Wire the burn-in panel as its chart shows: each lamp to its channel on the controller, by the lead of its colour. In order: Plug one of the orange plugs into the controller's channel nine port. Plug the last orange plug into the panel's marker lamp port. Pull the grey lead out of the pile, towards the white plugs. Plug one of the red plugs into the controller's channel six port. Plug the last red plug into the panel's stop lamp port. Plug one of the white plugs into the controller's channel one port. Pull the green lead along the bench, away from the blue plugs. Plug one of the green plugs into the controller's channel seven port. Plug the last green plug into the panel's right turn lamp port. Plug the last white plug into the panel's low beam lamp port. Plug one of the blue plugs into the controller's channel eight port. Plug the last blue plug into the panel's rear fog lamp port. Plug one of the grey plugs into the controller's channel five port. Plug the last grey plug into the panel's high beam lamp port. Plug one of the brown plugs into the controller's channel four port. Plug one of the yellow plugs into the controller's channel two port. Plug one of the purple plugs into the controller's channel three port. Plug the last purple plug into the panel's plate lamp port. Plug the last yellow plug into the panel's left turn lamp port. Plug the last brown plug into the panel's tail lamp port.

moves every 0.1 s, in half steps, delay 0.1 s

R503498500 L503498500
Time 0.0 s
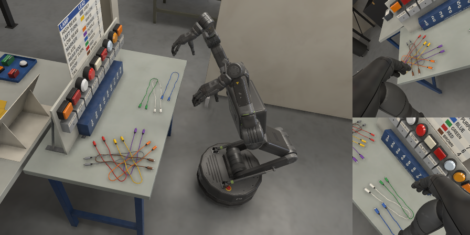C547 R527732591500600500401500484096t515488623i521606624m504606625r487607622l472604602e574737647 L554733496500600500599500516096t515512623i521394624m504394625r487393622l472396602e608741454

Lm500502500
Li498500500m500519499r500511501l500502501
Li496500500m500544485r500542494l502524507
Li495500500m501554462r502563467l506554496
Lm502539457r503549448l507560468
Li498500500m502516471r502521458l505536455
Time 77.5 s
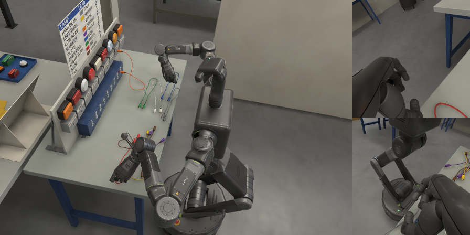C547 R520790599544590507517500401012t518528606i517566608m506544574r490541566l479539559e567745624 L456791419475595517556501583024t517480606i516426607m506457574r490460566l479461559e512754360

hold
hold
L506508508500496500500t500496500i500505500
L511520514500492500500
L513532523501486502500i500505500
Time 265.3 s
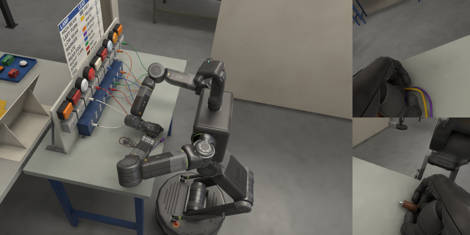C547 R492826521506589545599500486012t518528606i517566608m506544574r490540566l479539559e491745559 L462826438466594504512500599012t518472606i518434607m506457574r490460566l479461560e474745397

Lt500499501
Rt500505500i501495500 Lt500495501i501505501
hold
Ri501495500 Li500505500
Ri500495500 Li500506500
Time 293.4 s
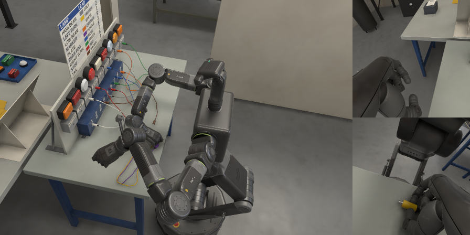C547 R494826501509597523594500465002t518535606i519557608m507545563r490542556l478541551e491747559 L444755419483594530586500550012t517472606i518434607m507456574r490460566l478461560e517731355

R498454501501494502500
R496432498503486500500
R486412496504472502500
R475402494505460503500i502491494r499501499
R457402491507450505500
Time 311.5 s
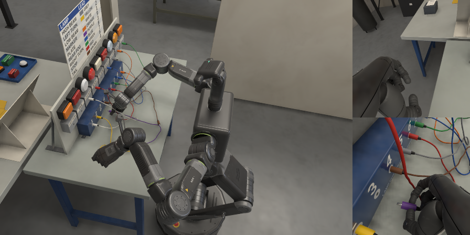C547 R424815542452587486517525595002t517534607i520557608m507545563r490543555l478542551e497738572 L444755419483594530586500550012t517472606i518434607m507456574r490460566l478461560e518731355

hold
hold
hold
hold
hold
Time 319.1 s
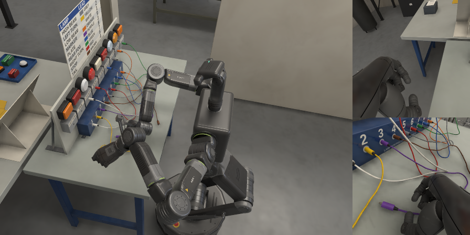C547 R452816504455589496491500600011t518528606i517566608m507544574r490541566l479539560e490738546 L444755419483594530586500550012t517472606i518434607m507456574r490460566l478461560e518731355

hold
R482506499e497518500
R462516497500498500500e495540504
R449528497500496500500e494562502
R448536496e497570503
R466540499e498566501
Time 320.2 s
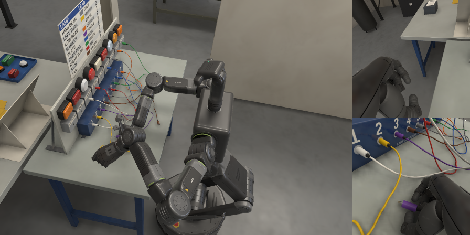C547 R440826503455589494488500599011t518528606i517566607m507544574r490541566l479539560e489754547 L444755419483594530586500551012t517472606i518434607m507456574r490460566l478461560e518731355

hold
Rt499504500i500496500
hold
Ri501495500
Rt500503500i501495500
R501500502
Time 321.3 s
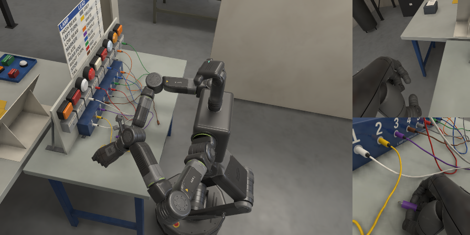C547 R440826503455589494488500599002t518534605i519557607m507544573r490541564l479539558e489754547 L444755420483594530586500550012t517472606i518434607m507456574r490460566l478461560e518731355

Rt501508496i502493496m500500497r500500497l501501497
Rt500506497i499494497m500500497r500500497
Rt501508496i497492496m500500497r500500497l501501498
Rt501506497i499494497m500500497r500500497l500500498
Rm500500497l500500498
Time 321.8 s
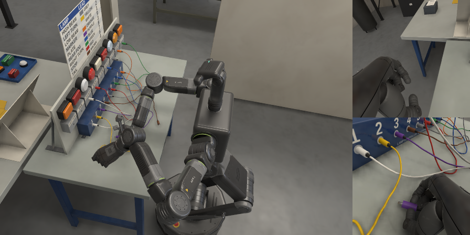C547 R440826503455589494488500599001t518534605i519558607m507544568r491540560l479540554e489754547 L444755419483594530586500550012t517472606i518434607m507456574r490460566l478461560e518731355

R503498500m500500497r500501497l500500498
R504488502m500500497l500501498
R505472503
R508450507m500501499r499501499
R510430510498504501500
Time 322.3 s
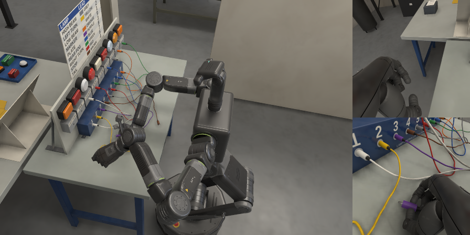C547 R441822503455589494488501599001t518534606i518558607m507544563r491541557l479541551e489753548 L444755419483594530586500550012t517472606i518434607m507456574r490460566l478461560e518731355

R513412516497506500500
R513400520494506499500
R511396530494508499500t501507496i501492496r500501499l500501500e513430533
R505398542494510499500t502509495i502491495e520420538
R498406555494510499500t502511494i502489494e525430544
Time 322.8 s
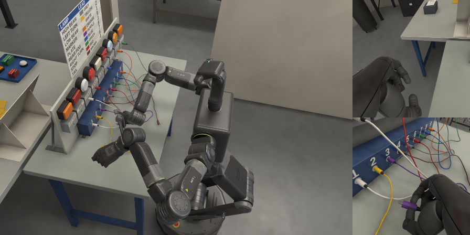C547 R443799508455589494494504600002t518534605i519558607m507545563r490542556l478542551e491739555 L444755420483594530586500550012t517472606i518434607m507456574r490460566l478461560e518731355

R493416567493508501500t502513493i503487493e528448554
R487428580493508501500t501509495i502491495m500501499r500501499l500500499e536442558
R482438589492510499500t500506497i501494497e540448560
R477444593493510498500
R477450596494510499500
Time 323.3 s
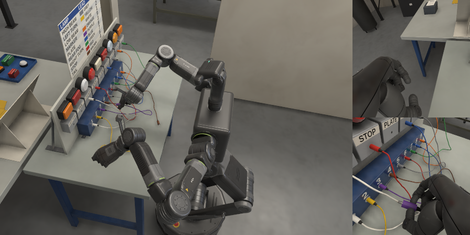C547 R440780527454589491502511599002t518535605i519558607m507546562r490543555l478542550e499723569 L444755420483594530586500550012t517472606i518434607m507456574r490460566l478461560e518731355

R475452597494510502500r500500501l500500501
R475454597493510501500
R475460597493510501500
R472470599494510502500
R468490600496510501500
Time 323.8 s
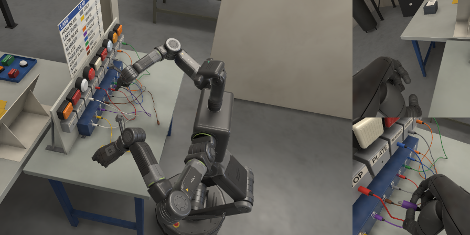C547 R434769551454588490510517598002t518535605i518558607m507546562r490543556l478542551e509721584 L444755420483594530586500550012t517472606i518434607m507456574r490460566l478461560e518731355

R465510597496508501500
R468532582496508501500t501507496i501492496m500499500l501500500
R471544567496506501500
R479542545t501509495i502491495
R487532528t501508496
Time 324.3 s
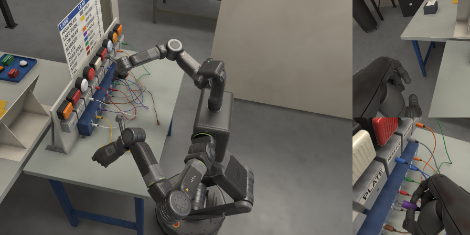C547 R425776572453588489517521596002t518535605i518558607m507545562r490543556l478542551e512726591 L444755420483594530586500551012t517472606i518434607m507456574r490460566l478461560e518731355

R496516514t501506497i501493497
hold
hold
hold
R501498502
R490500503499502498500
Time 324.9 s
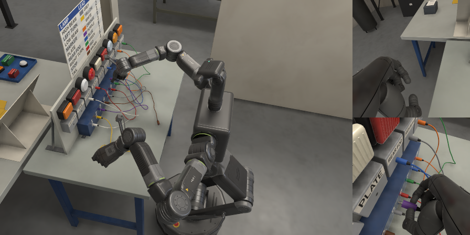C547 R424779575453587490517521596002t518535605i518558607m507545562r490543556l478542551e512729592 L444755420483594530586500550012t517472606i518434607m507456574r490460566l478461560e518731355

R471500505498508491500
R457502507497508490500
R455500505498506491500
R465500505t501508496i502491495
R478498505t501507496i502492495
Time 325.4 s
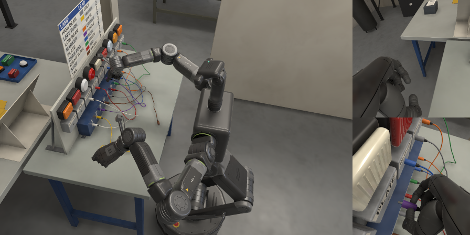C547 R416780576458590490522521595002t518535605i518558607m507545562r490543556l478542551e505730584 L444755419483594530586500551012t517472606i518434607m507456574r490460566l478461560e518731355

R488498504t500505497i501493496
R494498505
R494498502
Rt501506497
Rt502508496i502490495
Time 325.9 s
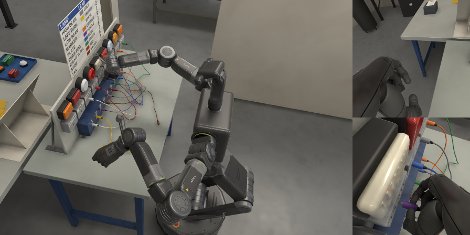C547 R412780577458590490523521595002t517535605i518558607m507545562r490543556l478542551e502731580 L444755420483594530586500550012t517472606i518434607m507456574r490460566l478461560e518731355

Rt502510494i502488493
Rt503512493i503487492
Rt503515491i504484490
R506498501t503516491
R511498501t503518490i504481489
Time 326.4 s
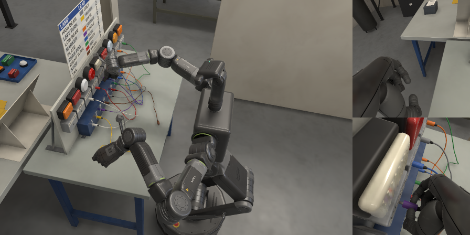C547 R412780577458590490523521595001t518535605i519558607m507545562r490543556l478542551e502731580 L444755419483594530586500550012t517472606i518434607m507456574r490460566l478461560e518731355

R511496501500498503500t502517491i504483490
R508494501501498507500t501513494i503487493m500501500r499500499l500500499
R503494503t501508496i502491496m500501499
R495496504r500500499
R490498503m500499500
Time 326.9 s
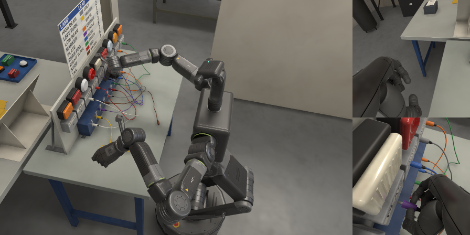C547 R413779576455589490521521595002t518534606i518557607m507546562r490543555l478542550e504731583 L444755420483594530586500551012t517472606i518434607m507456574r490460566l478461560e518731355

R491498502i501491495
R494498502t501509495i501490494m500500501l500500501
Rt502511494i502488493
Rt502513493i503486492r500500501
Rt502515492i503485491
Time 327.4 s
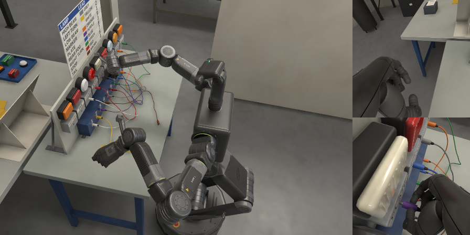C547 R412779577455589490521521595002t518534606i518557608m507545562r490543555l478542551e503731581 L444755419483594530586500550012t517472606i518434607m507456574r490460566l478461560e518731355

Rt503517490i504483489l501500500
R497498503t504522486i505479485
Rt504523486i505479484
R493498503500502500500i505478484
R490498503499504498500t504524485
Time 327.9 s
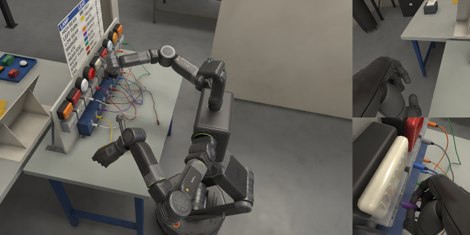C547 R412779577455589490521521595001t518535606i518557607m507545562r490543556l478542551e503731581 L444755419483594530586500550012t517472606i518434607m507456574r490460566l478461560e518731355

R487498503499506498500
R485500504500506500500
R484500505500506500500
R483500504502506499500
R485500504
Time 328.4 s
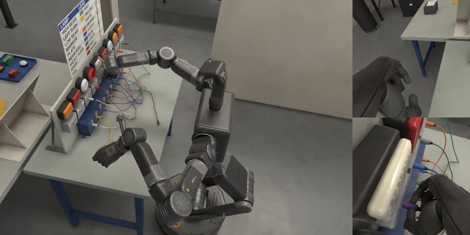C547 R410779577455589492526521594001t516535606i518557608m507545562r490543556l478542551e501732577 L444755419483594530586500550012t517472606i518434607m507456574r490460566l478461560e518731355

hold
hold
hold
R493500503t505518489i504482488
R494500502t502506497i502493497
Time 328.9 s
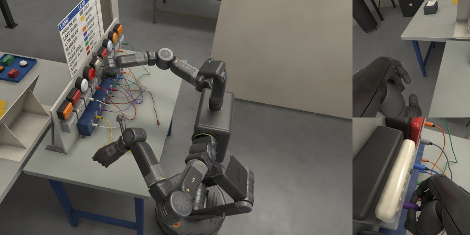C547 R410779577456589494528521594001t515535606i518557608m507545562r490543556l478542551e500732576 L444755419483594530586500550012t517472606i518434607m507456574r490460566l478461560e518731355

R496500501t500499500i500500501
R496500501t500499500i500501500
R498500501t500498500i499501500
R503498500t500497500i499501499
R514486499t501494501i499506499m500499502r500499501l500499501
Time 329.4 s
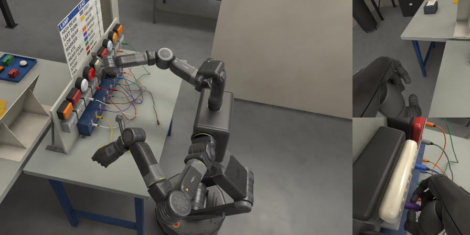C547 R409779577456589493528521594004t515533606i518560608m507545562r490543556l478542551e500732576 L444755419483594530586500551012t517472606i518434607m507456574r490460566l478461560e518731355

R530476496t501494501i499507499m500499505r500500503l500500503
R555470495500498500500t501497500m500500506r500498506l500499504
R575472491500490500500t502500500i500501500m500500506r500499503l501498506
R592478490503474497500m500500506r500497504e567468574
R602484490506458495500m500499505r500498503l500500502
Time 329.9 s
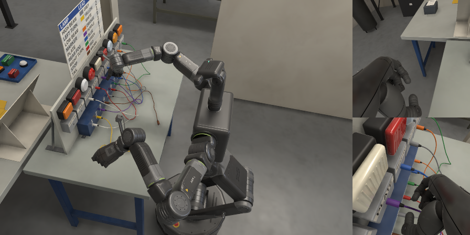C547 R421773575456589492523520595012t517528606i517566607m507544570r490541561l478540557e506727584 L444755419483594530586500550012t517472606i518434607m507456574r490460566l478461560e518731355

R607484493508448494500r500499503l500500502
R604480499509444495500r500500502
R599472508510442497500
R597466515512442498500r500501501l501499501
R594458525513442500500r500501501
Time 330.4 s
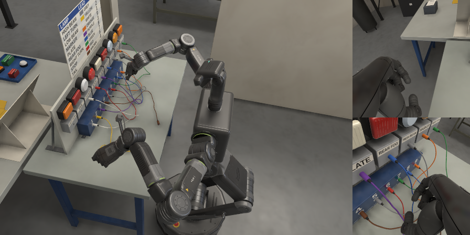C547 R447768574465592481478511597011t518529606i518566607m507544574r490540565l478540559e529724604 L444755420483594530586500550012t517472606i518434607m507456574r490460566l478461560e518731355

R591454530513444500500
R580454533513450500500
R571454531511456501500
R553464524506470501500
R537474517503486500500
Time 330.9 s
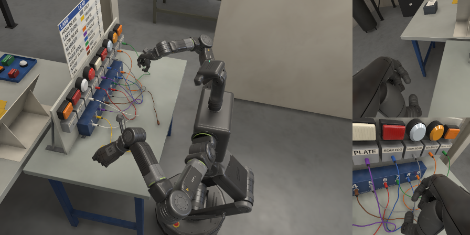C547 R468757581473594478438501579011t518529606i518566607m507544574r490540566l479539560e557731617 L444755420483594530586500550012t517472606i518434607m507456574r490460566l478461560e518731355

R520486509
hold
hold
hold
hold
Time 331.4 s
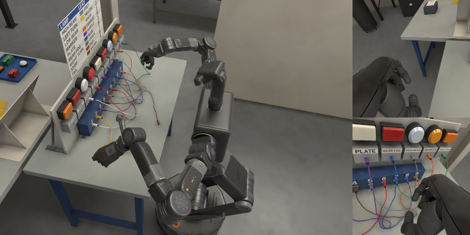C547 R472755582474594478436500577011t518529606i518566607m507544574r490540566l479539560e562733618 L444755420483594530586500551012t517472606i518434607m507456574r490460566l478461560e518731355

hold
R497500500
hold
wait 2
B500499500
B500492500
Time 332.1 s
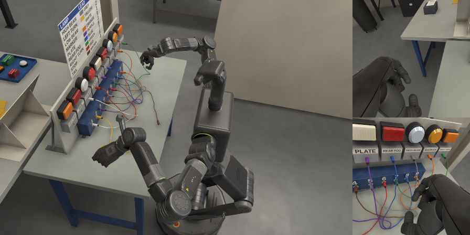C547 R471755582474594478436500577011t518529606i518566607m507544574r490540566l479539560e562733618 L444755420483594530586500550012t517472606i518434607m507456574r490460566l478461560e518731355

B500480500
B501466500
B501454500
B501446500
B501444500
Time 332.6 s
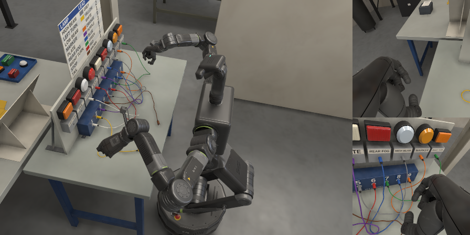C547 R474755598474594478436500577011t518529606i518566607m507544574r490540566l479539560e565734631 L447755435483594530586500550012t517472606i518434607m507456574r490460566l478461560e520731369

R500498497500498500500 B501447500
B501453500
R498496491 B501463500
B501476500
B500489500
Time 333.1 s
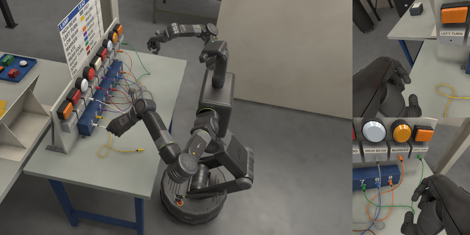C547 R479755624474594477435501576011t518529606i518566607m507544574r490540566l479539560e569733657 L451754461483594529586500551012t517472606i518434607m507456574r490460566l478461560e525731394

hold
hold
hold
L501496507498502501500
hold
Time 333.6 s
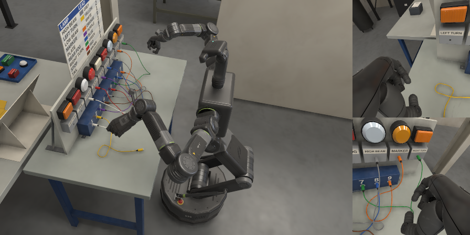C547 R479755623474594478435500576011t518529606i518566607m507544574r490540566l479539560e569733660 L451755461483594530586500550012t517472606i518434607m507456574r490460566l478461560e525731397

L501498504
hold
hold
hold
hold
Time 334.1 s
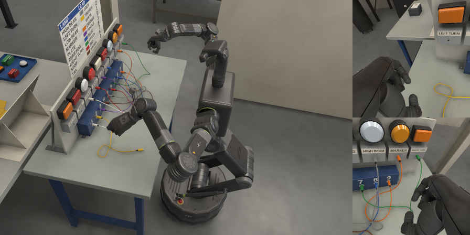C547 R479755624474594477435500576011t518529606i518566607m507544574r490540566l479539560e570733660 L451755461483594529587500550012t517472606i518434607m507456574r490460566l478461560e525731397

L503512503500484500500
L504526505500468500500
L506536508500452500500
L505536509501442502500
L503532507501438502500
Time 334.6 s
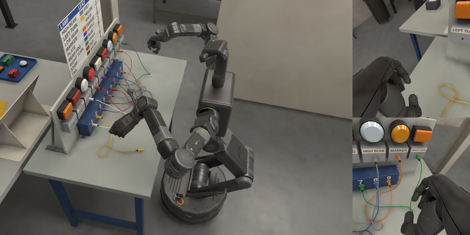C547 R479755624474594477435500576011t518529606i518566607m507544574r490540566l479539560e570733660 L452760462476594525572500570012t517472606i518434607m507456574r490460566l478461560e522729399

L503530507501436502500e449448551
L505530506500436500500
L505528506500436500500
L503530507501438502500
L503528507500436503500
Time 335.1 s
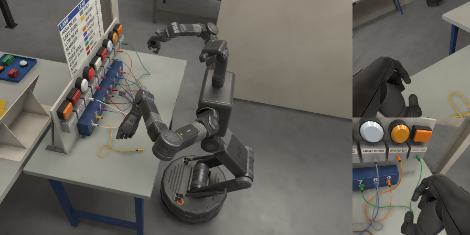C547 R479755624474594477435500576011t518529606i518566607m507544574r490540566l479539560e570733660 L453768463465593508523500597012t517472606i518434607m507456574r490460566l478461560e509718412

L502528506498436501500e453474566
L502528506500436500500e461470567
L502526506501436502500e464482560
L504526505500438503500
L504526505498438501500
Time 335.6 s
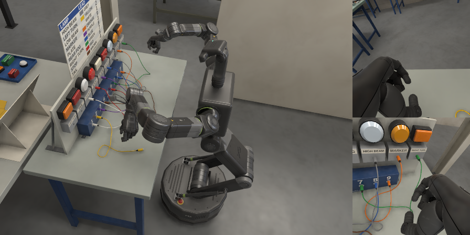C547 R479755624474594477435500576011t518529606i518566607m507544574r490540566l479539560e569733660 L453776465465593487467500595012t517472606i518434607m507456574r490460566l478461560e497712429

L503526503498436501500
L501526504501436502500
L501526504501436502500
L503526503498438501500
L503524503498438501500e479520525
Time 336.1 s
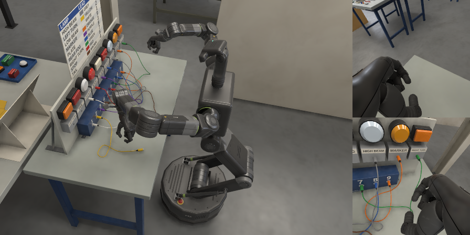C547 R479755624474594477435500576011t518529606i518566607m507544574r490540566l479539560e570733660 L454783465476592469421500562012t517472606i518434607m507456574r490460566l478461560e489717438

L503524503498438501500e482520519
L501524504498438501500e488522510
L503526503500438500500e488526504
L501526502500438500500
L501524502498438501500
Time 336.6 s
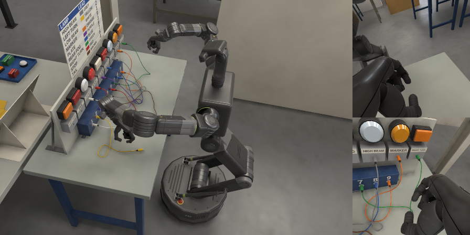C547 R478755624474594477435501576011t518529606i518566607m507544574r490540566l479539560e570733660 L455790466496591459401501511012t517472606i518434607m507456574r490460566l478461560e484723442

L503524503498436501500
L503524503498436501500
L504526502500438500500
L505526503500438500500
L505524503500436500500
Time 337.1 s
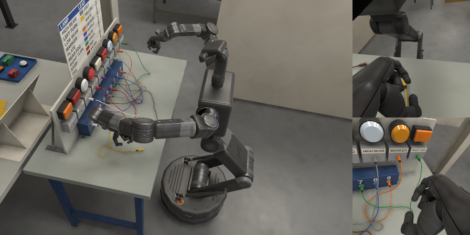C547 R478755624474594477435501576011t518529606i518566607m507544574r490540566l479539560e570733660 L456796468519591462410500456012t517472606i518434607m507456574r490460566l478461560e483730440

L505524503500438500500
L505526503500438500500e518528452
L507526505499438498500e523532446
L508524504499436498500e532532441
L509524505500436500500e538522439
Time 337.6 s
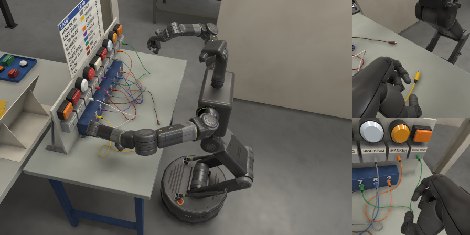C547 R478755624474594477435501576011t518529606i518566607m507544574r490540566l479539560e570733660 L458803470537590477447500415012t517472606i518434607m507456574r490460566l478461560e487736429

L511524507500436500500e544516439
L512528508500436500500e548524438
L512526511502438499500e549528440
L513526513502436499500e556518442
L517526515502438499500
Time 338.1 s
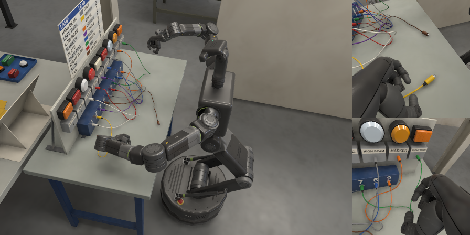C547 R479755624474594477435501576011t518529606i518566607m507544574r490540566l479539560e570733660 L461811473545589501501500400012t517472606i518434607m507456574r490460566l478461560e497742414

L517522517500454500500
L518526516500470500500
L510514512501486502500
hold
hold
